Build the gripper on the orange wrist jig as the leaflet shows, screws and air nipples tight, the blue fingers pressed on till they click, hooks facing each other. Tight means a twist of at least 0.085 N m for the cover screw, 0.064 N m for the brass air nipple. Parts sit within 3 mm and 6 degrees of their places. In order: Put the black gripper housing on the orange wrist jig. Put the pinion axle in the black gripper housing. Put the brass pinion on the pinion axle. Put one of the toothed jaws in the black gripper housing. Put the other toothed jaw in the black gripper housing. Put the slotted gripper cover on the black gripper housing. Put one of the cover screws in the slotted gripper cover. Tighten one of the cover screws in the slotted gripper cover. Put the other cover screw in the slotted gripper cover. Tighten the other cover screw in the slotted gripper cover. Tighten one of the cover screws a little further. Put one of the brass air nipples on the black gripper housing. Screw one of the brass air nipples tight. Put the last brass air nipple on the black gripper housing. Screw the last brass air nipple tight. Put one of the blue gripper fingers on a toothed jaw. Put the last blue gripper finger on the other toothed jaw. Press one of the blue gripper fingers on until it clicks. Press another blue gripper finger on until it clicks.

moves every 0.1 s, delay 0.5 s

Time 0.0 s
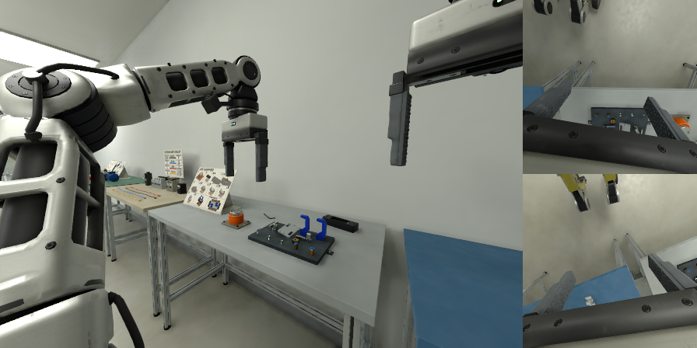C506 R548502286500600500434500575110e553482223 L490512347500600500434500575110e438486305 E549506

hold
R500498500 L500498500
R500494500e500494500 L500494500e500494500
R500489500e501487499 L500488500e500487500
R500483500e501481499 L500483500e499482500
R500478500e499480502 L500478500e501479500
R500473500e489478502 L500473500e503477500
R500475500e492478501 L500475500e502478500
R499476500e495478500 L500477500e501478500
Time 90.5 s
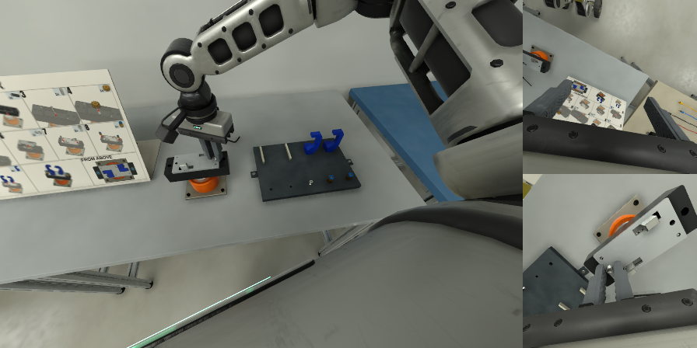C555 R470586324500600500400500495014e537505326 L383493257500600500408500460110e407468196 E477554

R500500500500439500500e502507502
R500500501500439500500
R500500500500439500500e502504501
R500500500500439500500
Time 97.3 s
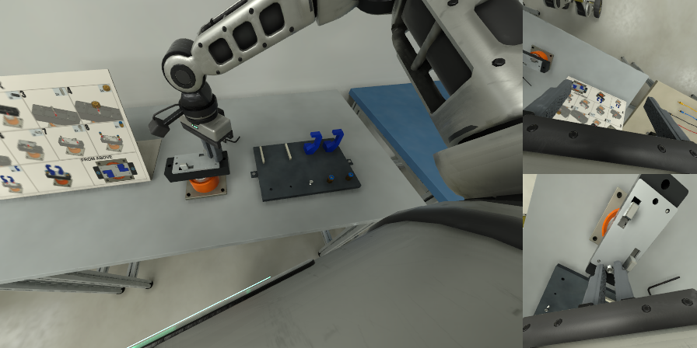C555 R470586324500600500408500538014e537503326 L383493257500600500408500460110e407468196 E477554

R499500500500439500500e501507502
R500500500500439500500
R500500500500439500500e501504501
R501500500500439500500
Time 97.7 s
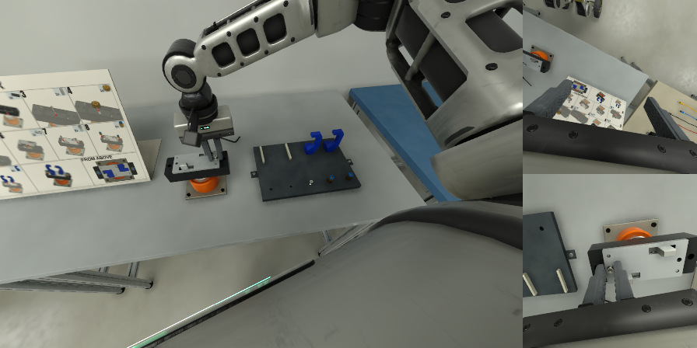C555 R470586324500600500412500452014e538508327 L383493257500600500408500460110e407468196 E477554

R500500500500439500500
R500500500500439500500e502508502
R500500500500439500500
R500500500500439500500e501505501
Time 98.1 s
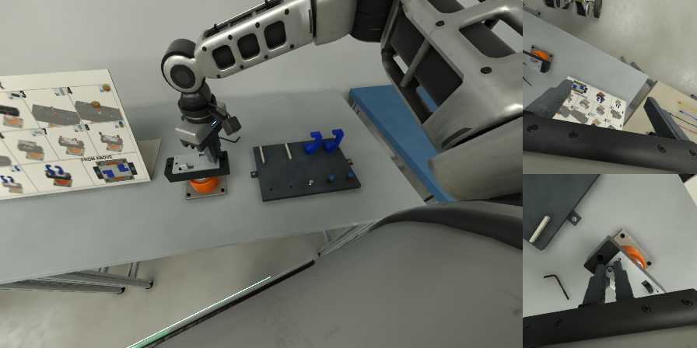C555 R470586324500600500483500401014e539510328 L383493257500600500408500460110e407468196 E477554

R500501500500439500500
R500500500500439500500e502504501
R500500500500439500500
R500500500500439501500e500502500
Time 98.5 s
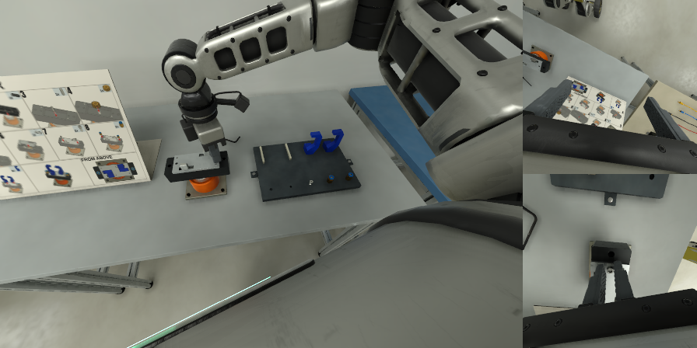C555 R470586324500600500566500425014e540514329 L383493257500600500408500460110e407468196 E477554

R500500500500439501500
R500500500500439500500
R500500500500439500500e500505501
R500500500500439500500
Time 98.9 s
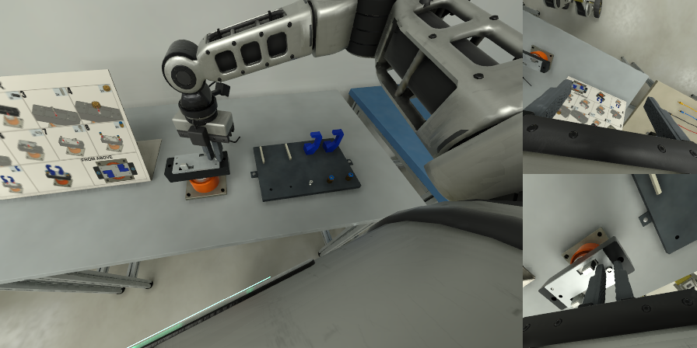C555 R470586324500600500600500505014e540516329 L383493257500600500408500460110e407468196 E477554

R500500500500443500500e499501500
R500501500500464500500
hold
R500499500500498500500
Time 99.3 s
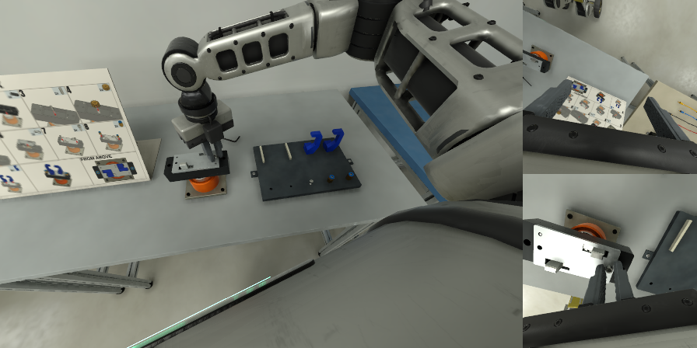C555 R470586324500600500558500581014e541517330 L383493257500600500408500460110e407467196 E477554

R500500500
hold
R500500500500500500486
R500500500
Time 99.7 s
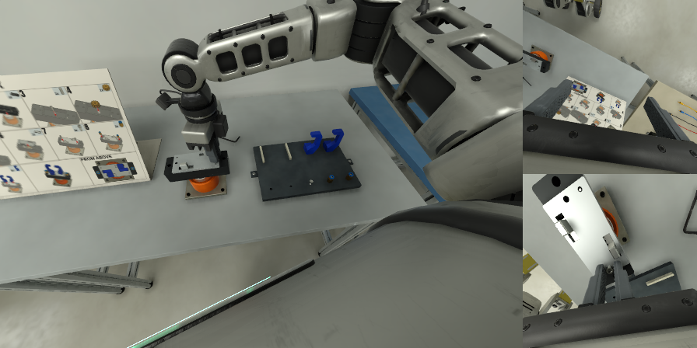C555 R470586324500600500508500600014e541518330 L383493257500600500408500460110e407467196 E477554

hold
hold
R500500500500505500500
R500500500500525500500
R500500500500547500500
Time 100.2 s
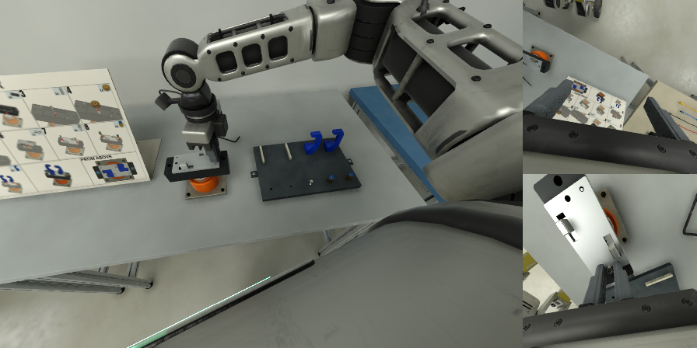C555 R470586324500600500508500600009e541518330 L383493257500600500408500460110e407467196 E477554

R500500500501558500500e501496500
R500500501501561500500
R500500501500561500500e499493499
R500500501500561500500
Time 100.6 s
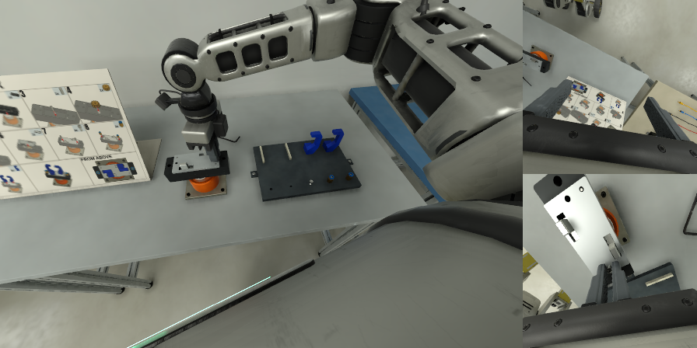C555 R470586324500600500514500599009e541518330 L383493257500600500408500460110e407467196 E477554

R500500501500561500500
R500500501500561500500e499495499
R500500501500561500500
R500500501500561499500e497492498
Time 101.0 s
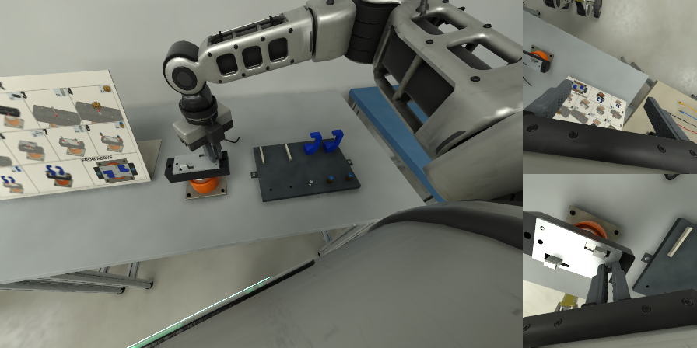C555 R470587324500600500583500555009e541517330 L383494257500600500408500460110e407468196 E477554

R500500501500561499500
R500500500500561500500
R500500500501562500500e500494499
R500500500500561500500e497491498
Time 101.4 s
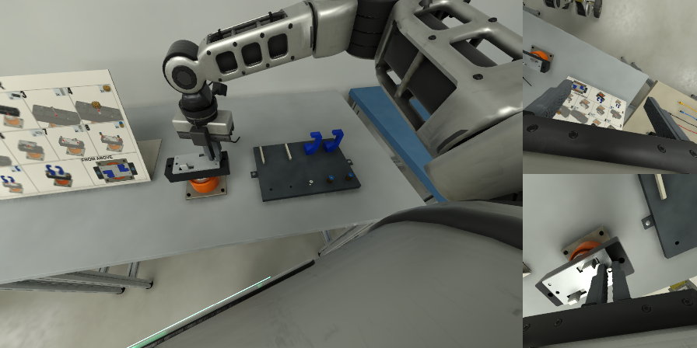C555 R470586324500600500591500459009e540515329 L383493257500600500408500460110e407468196 E477554

R500500500500561500500
R500500500500561500500
R500500500500561500500e499493498
R500500500500561500500
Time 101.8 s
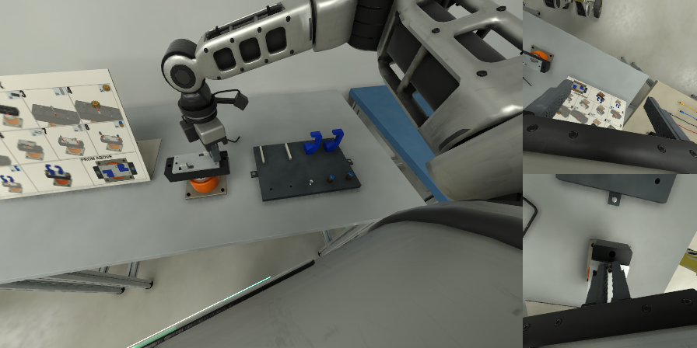C555 R470586324500600500536500407009e539512329 L383493257500600500408500460110e407467196 E477554

R500500500500561500500e497490497
R500500500500561500500
R500500500500561500500e496489496
R500500500500561500500
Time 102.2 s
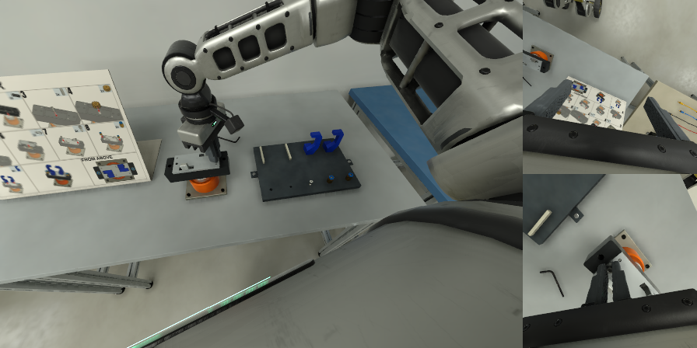C555 R470586324500600500440500420009e539510328 L382493257500600500408500460110e407468196 E477554

R500500500500561500500
R500500500500561500500e497490496
R500500500500561500500
R500500500500557500500e495487494
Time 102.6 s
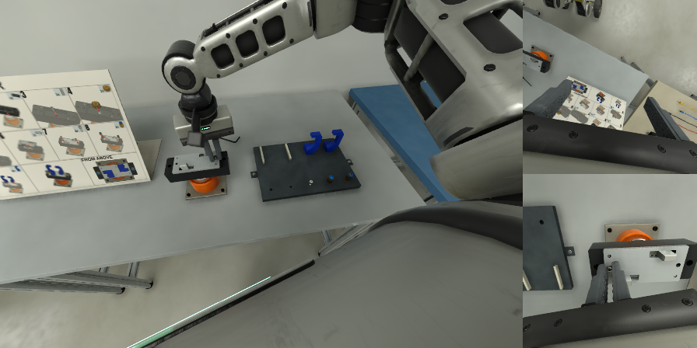C555 R470587324500600500401500486009e537506326 L383493257500600500408500460110e407468196 E477554

R500500500500536500500
R500500500500514500500
hold
hold
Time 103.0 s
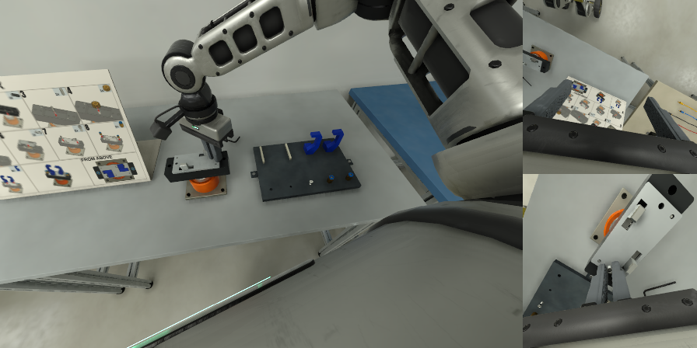C555 R470586324500600500435500576009e536502325 L383493257500600500408500460110e407468196 E477554

R500500500500499500510
R500500500500500500505
R500500500500496500500
R500500500500475500500
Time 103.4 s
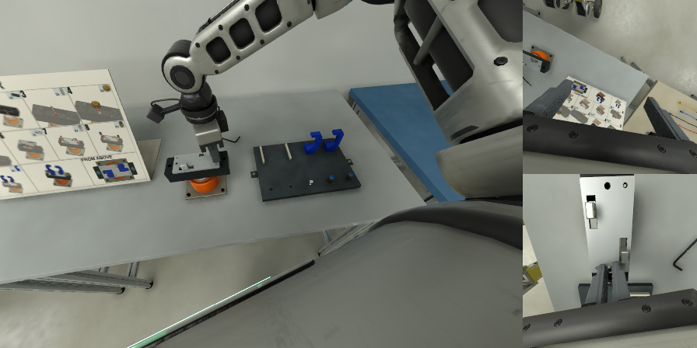C555 R470586324500600500463500593009e535499324 L383493257500600500408500460110e407468196 E477554

R500500500500452500500
R500500500500441500500e505510505
R500500500500440500500
R500500500500439500500e503508503
